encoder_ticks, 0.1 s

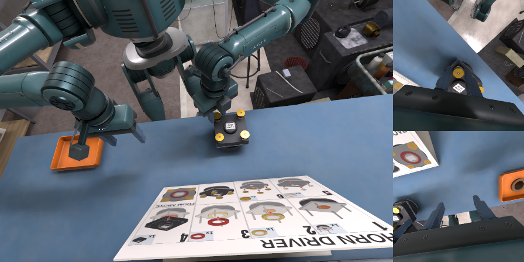R joints 103 47 -93 110 -80 94 -97, 426 -189 163, 0 -1 -100, -36 -93 1, 68. L joints 84 26 -84 102 86 -94 -95, 430 65 90, 0 0 -100, -17 99 0, 32. Torso joints 388. Base. Camera 705 -56 587, -45 8 -89, 41 90 -13
3215,2587,993,3297,1135,3113,948,68,3007,2348,1092,3210,3024,974,970,32,388,0,0,2048

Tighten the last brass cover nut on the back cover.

3215,2587,993,3297,1135,3113,948,68,3007,2348,1092,3210,3024,973,970,33,388,0,0,2048
